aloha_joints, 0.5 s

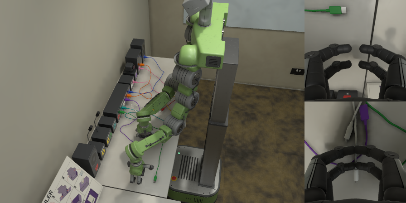R joints -64 23 27 39 127 122 1, 329 214 882, 9 -24 -97, -94 -35 0, 0, tips 18 -5 131, 18 5 132, -18 8 131, -18 -7 130. L joints 61 -4 32 83 124 143 -26, 275 544 925, 0 0 -100, -1 100 0, 13, tips 19 15 130, 18 -15 131, -18 -15 130, -18 15 131. Torso joints 820. Base. Camera -31 1261 2249, 20 -69 -70, -97 -24 -4
[1.058, -0.075, 0.553, 1.446, 2.166, 2.487, -0.455, 0.10, 0.019, 0.015, 0.130, 0.018, -0.015, 0.131, -0.018, -0.015, 0.130, -0.018, 0.015, 0.131, -1.125, 0.393, 0.470, 0.686, 2.215, 2.134, 0.016, 0.00, 0.018, -0.005, 0.131, 0.018, 0.005, 0.132, -0.018, 0.008, 0.131, -0.018, -0.007, 0.130, 0.820, 0.000, 0.000, 0.000]

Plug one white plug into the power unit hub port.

[1.057, -0.077, 0.555, 1.448, 2.164, 2.489, -0.456, 0.11, 0.019, 0.015, 0.130, 0.018, -0.015, 0.131, -0.018, -0.015, 0.130, -0.018, 0.015, 0.131, -1.065, 0.204, 0.713, 0.766, 2.059, 2.381, -0.116, 0.00, 0.018, 0.006, 0.123, 0.018, -0.012, 0.120, -0.018, -0.007, 0.121, -0.018, 0.007, 0.121, 0.820, 0.000, 0.000, 0.000]
